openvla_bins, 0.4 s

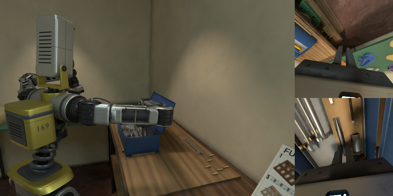R -14 237 1045, -1 98 21, 96 -5 28, 12. L -477 27 1188, 10 90 43, -87 -13 48, 13. Base. Camera 549, 2 -98 -22

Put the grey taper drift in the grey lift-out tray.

128 130 128 128 128 128 0 128 128 128 128 128 128 30 128 128 128
